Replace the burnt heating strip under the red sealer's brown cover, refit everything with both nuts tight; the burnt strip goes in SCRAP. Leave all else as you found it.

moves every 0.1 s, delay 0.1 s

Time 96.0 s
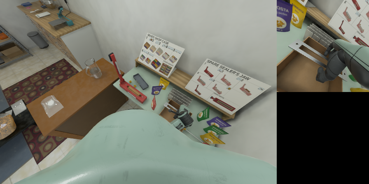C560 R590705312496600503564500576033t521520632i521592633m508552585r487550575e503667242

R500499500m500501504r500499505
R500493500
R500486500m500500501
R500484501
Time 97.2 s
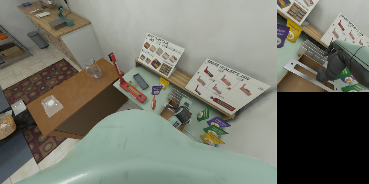C560 R590683326518596523561471573033t521520632i521592633m508553589r487549580e500667240

R484481535514498488500
R479488539515497488500
R474492542515496489500
R471495542514496490500
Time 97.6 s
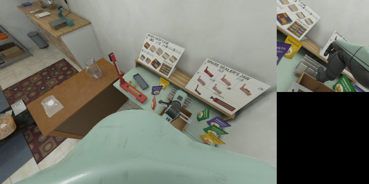C560 R581676344532584543551446567033t521520632i521592633m508553589r487549580e496667234

R470496541513495491500
R467498537510495493500
R465499532508496494500
R460500528505496497500
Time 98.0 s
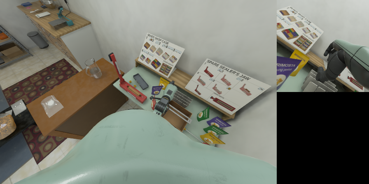C560 R567673361539572557540431560033t521520632i521592633m508553589r487549580e497667232

R454501525502496499500
R451501522500496501500
R450501519498496502500
R450502516496497503500
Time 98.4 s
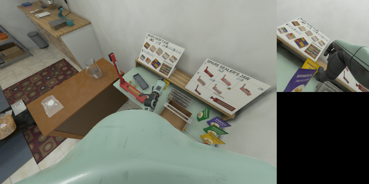C560 R546674370536572559537431562033t521520632i521592633m508553589r487549580e499667232

R450504515495498504500
R450507513492499506500
R450511509489501508500
R453514505487503509500
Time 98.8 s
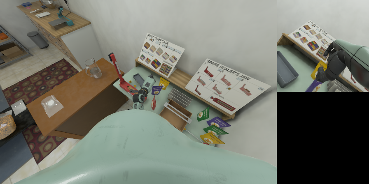C560 R523677375530581551542441569033t521520632i521592633m508553589r487549580e501667239

R458516502485504510500
R462517500485504510500
R464519500485505511500
R467523500484505511500
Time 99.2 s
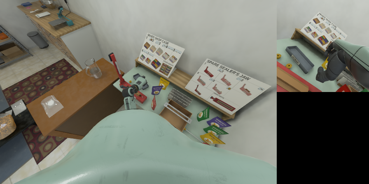C560 R505685375520593530555463575033t521520632i521592633m508553589r487549580e499667251

R471527500484504511500
R477531500485503511500
R483532500487503510500
R488527500489503509500
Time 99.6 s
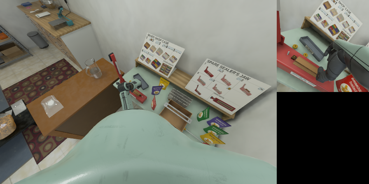C560 R493699373507599508563489577033t521520632i521592633m508553589r487549580e496665261

R492521500492502507500
R496513500495501504500
hold
R500500500
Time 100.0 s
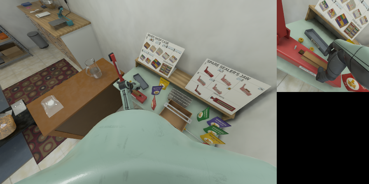C560 R491705373500600500565500576033t521520632i521592633m508553589r487549580e495664265

hold
Rt500501499i500499499
R500505500t501505497i501496497
R500511500t501508497i501495497
R500513500t501504498
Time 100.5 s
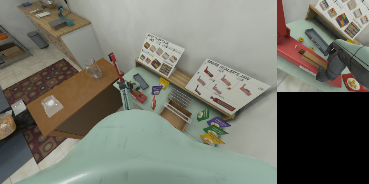C560 R491708373500600500565500576026t522525629i522588630m508553589r487549580e495664265

R500511500i500496500
R500509500i500495500
R500508500t500503500
R500506500t500504500i500498500
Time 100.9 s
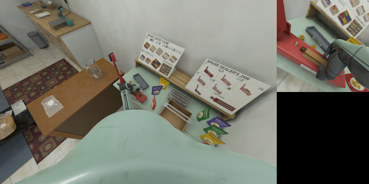C560 R491712373500600500565500576022t522527628i523583630m508553589r487549580e495664264

Rt500501500
Rt500504499i501494499m500500498r500500498
Rt501510497i502489496m500500496r500500496
Rt501513496i502486495
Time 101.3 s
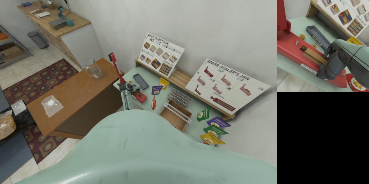C560 R491713373500600500565500576012t523533627i524577629m508553587r487549577e495664264

Rt500507498i501493498m500500496r500500497
Rt500505499i501495499m500500496r500500497
Rm500500496r500500497
Rt500508498i501492498m500500496r500500497
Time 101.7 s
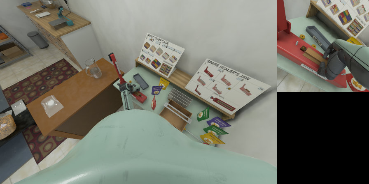C560 R491712373500600500565500576006t523538627i525573628m508553582r487549573e495664264

Ri501491498m500500496r500501497
Rt500509497m500500497r500501497
Rt501510496i502490496m500501497r500501497
hold
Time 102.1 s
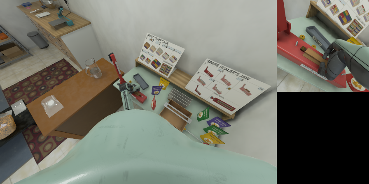C560 R491712373500600500565500576005t523538628i524572629m508553577r487550569e495664264

Rm500501498r500501498
hold
R499502500
R499499500
R500495500
R500490500
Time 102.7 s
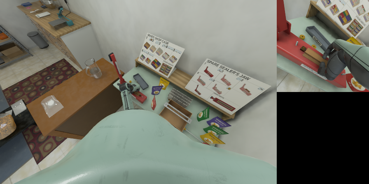C560 R491712373500600500565500576006t523538628i525572630m508554575r487551568e495664264

R500487500
R500486500501499500500
R501487500501499499500
R503485500503499497500
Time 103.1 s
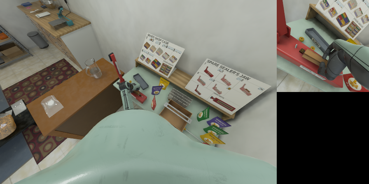C560 R491706373500600501564499577006t523538628i525572630m508554575r487551567e495664264

R505482500505499496500
R508476500507498495500
R512470500509498492500
R517470499511497491500
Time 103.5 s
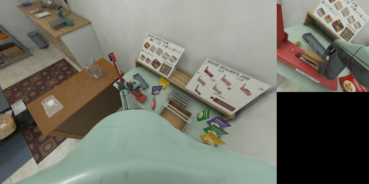C560 R494696374507599510562488578006t523538628i525572630m508554575r487551567e496665260

R523471500513496490500
R530475500514496490500
R534479500515495490500
R537482500515495490500
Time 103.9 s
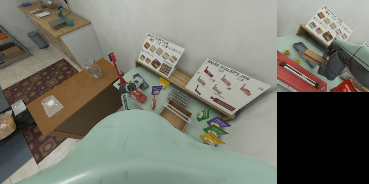C560 R506684375520593530554464576006t523538628i525572630m508554575r487551567e500667250

R539484500515495490500
R543485498514496490500
R547487495513496491500
R549490492511498493500
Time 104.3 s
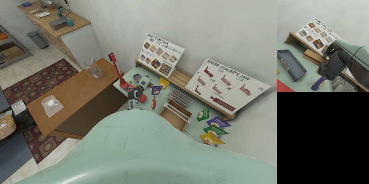C560 R524676375530581550541442570006t523538628i525572630m508554575r487551567e501667238

R550494488509500495500
R550498485507502496500
R549500483505503497500
R549500481503504498500
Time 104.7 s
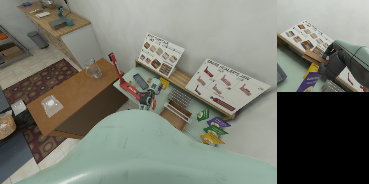C560 R546673370535572560537431562006t523538628i525572630m508554575r487551567e499667232

R548500479501504499500
R544501476499504500500
R539500473496504502500
R535501469493504505500
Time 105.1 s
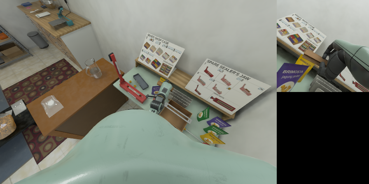C560 R567673361538572558540431560006t523538628i525572630m508554575r487551567e496667232

R532501463491505507500
R530502459488505508500
R528502458486505509500
R525504459486504510500t501510497r500501500
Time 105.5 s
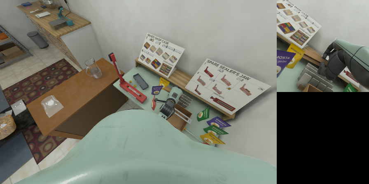C560 R581675344532584544550445567006t523538628i525572630m508554575r487551567e495667235

R522509461486504511500
R518514464485504511500
R512520468485503512500
R507525472485502512500
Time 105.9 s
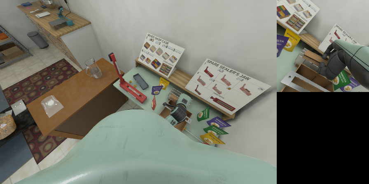C560 R589680326519595524561469573006t523538629i525571630m508554575r487552567e500667240

R503529475485501512500
R501532479487500510500
R501531484490500508500
R500528489493500506500
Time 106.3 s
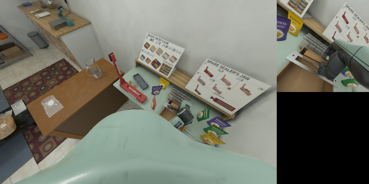C560 R590694315503600505564494576006t523538629i525571630m508554575r487552567e504667243

R499521495
R499513498
R500506500
hold
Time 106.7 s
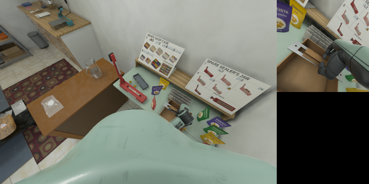C560 R590701313500600501564499576005t523538629i525572630m508554575r487552567e504667243

hold
R500500500
R500500500
hold
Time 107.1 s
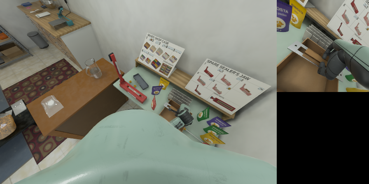C560 R590701313500600501565500576005t523538629i525571630m508554575r487552567e504667243

hold
R500500500
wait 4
R500501500t501504498i501495497
R499502500t500501500i500499500
R499503499t500499500i500501500
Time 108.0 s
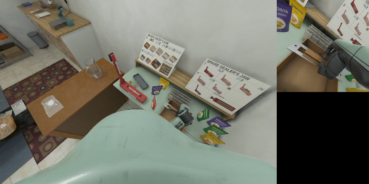C560 R590701313500600501565500576005t523539629i525571630m508554575r487552567e504667243

hold
Rt500498500i500501500
Rt500498500i500501500
Rt500494500i499506500m500500501r500500501
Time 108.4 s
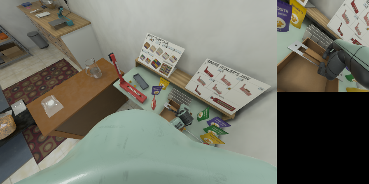C560 R590701312500600501565500576007t523537628i525573630m508554575r487552567e504667242

Rt500492502i499509500m500499506r500498505
Rt500496500i499507500m500499507r500497508
Rt499500500i499502501m500500507r500497508
Rm500500507r500499506
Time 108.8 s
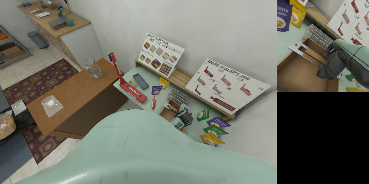C560 R590702312500600501565500576017t523531629i524581630m508553582r487549574e504667242

Rm500499506r500500504
R500496500m500499504
R500489500
R500485501m500500501
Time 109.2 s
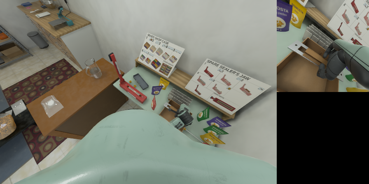C560 R590700312500600501565500576015t522532629i523581631m508552589r487549579e504667243

R500485502
R500485504502500498500
R500485507504500496500
R499484511506500495500
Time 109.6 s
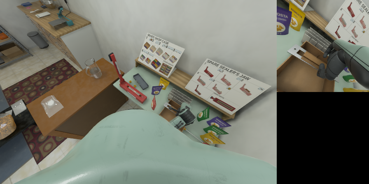C560 R590693314502600503565496576015t522532629i523581631m508552589r487549579e504667243

R499481516508500493500
R499478520511500490500
R497477523513500489500
R493478528514499489500
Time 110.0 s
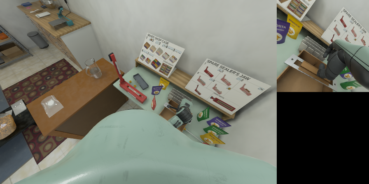C560 R590684322514598517563478574015t522532629i523581631m508552589r487549579e501667240

R488482532514498489500
R483486536514497489500
R477490539514496489500
R473493541514496489500
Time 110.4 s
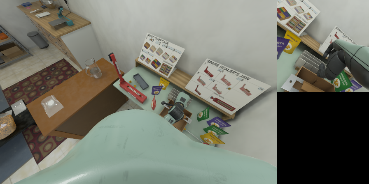C560 R585676338529588537555453569015t522532629i523581631m508552589r487549579e496667236

R471496541513496490500
R467497539511495492500
R462497535509495495500
R457498529505496497500
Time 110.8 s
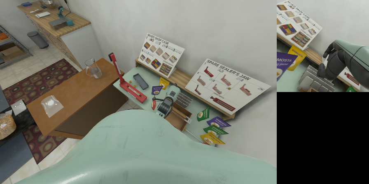C560 R571673356537576553543435563015t522532629i523580631m508552589r487549579e496667232

R453499523501497500500
R450500517497497502500
R450500513495498504500
R450502510493499506500
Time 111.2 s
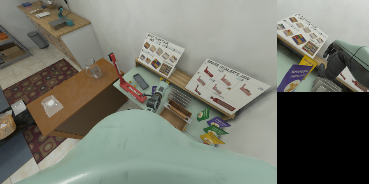C560 R550673365535576554541436565015t522532629i523580631m508552589r487549579e499667231

R450506508490500507500
R453510504488501508500
R458515501487502510500
R464519497486503511500
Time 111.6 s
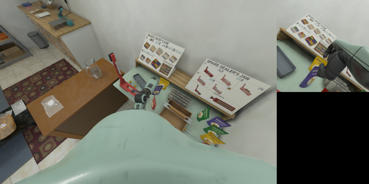C560 R528676367528587541548450572015t522532629i523580631m508552589r487549579e501667237

R469521495485504511500
R473525494484504511500
R476531493484504512500
R481535493486504511500
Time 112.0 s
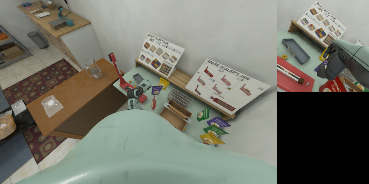C560 R514687364515597520559475577015t522532629i523580631m508552589r487549579e501667246

R486537493488503510500
R490535493490502508500
R494528495493501506500
R497518497495500504500
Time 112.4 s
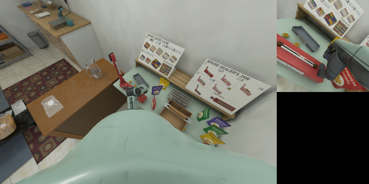C560 R508703360503600503564496576015t522532629i523580631m508552589r487549579e500667249

R499507499
hold
hold
R500506500
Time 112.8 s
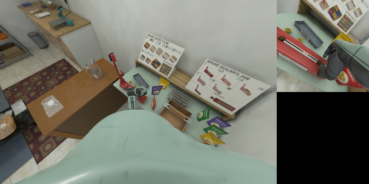C560 R507706359500600500564500577015t522532629i523580631m508552589r487549579e500667249

R501512500
R501512500
R500510500
R500509499
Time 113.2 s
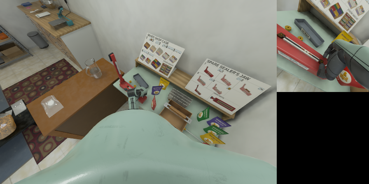C560 R507711359500600500564500577015t522532629i523580631m508552589r487549579e500667249

R500507500
R500504500
hold
hold
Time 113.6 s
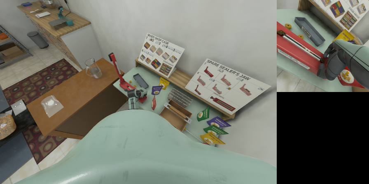C560 R507713359500600500564500577015t522532629i523580631m508552589r487549579e501667248

Rt500503500i500496500
Rt500505500i501495500
Ri501495500
Ri501495500
Rt500502500i500495500
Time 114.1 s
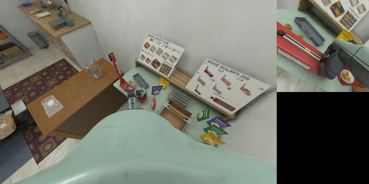C560 R507713359500600500564500577007t522537629i524574630m508552589r487549579e501667248

Rt500502500i500495500
Rt500502500i500495500
Rt500499499i500499500
Rt500502498i500498498m500500499r500500499
Rt501506497i501495497m500500496r500500496
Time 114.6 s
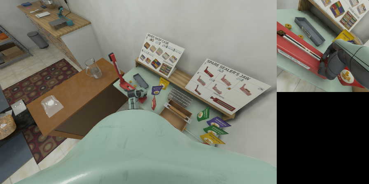C560 R507713359500600500564500577005t522538628i524570630m508552589r487549579e501667248

Rt501508496i501493496
Rt501507497m500500496r500500496
Rt501508498i502491497m500500496r500500497
Rm500500496r500500497
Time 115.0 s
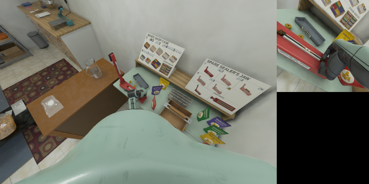C560 R507713359500600500564500577003t522539628i524570630m508553584r487549574e501667248

Rm500500496r500501497
Rt501508497m500500496r500501497
hold
Ri501492495m500501497r500501497
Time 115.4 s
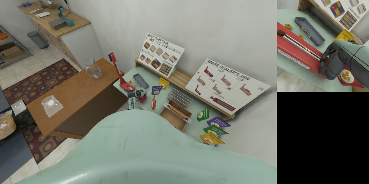C560 R507713359500600500564500577002t523539628i525569631m508553579r487550570e500667248

hold
hold
R500497500m500501499r500501499
R500493500
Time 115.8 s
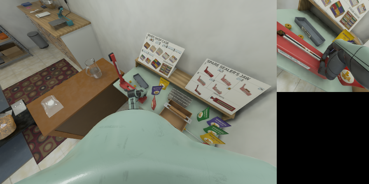C560 R507713359500600500564500577003t523539628i525569631m508554576r487551568e501667248

R500491500
R500490500
R501492501500499500500
R503496504500497500500
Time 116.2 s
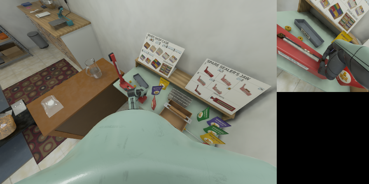C560 R508709359500600500564500577003t523539628i525569631m508554576r487551567e500667249

R506499508500494500500
R508502511500491500500
R508505510500492500500
R506507508501494500500
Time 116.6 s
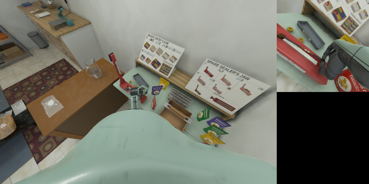C560 R511710363500600499555500584003t523539628i525569630m508554576r487551567e501667251

R503506505501496500500
R501505502500498500500
hold
hold
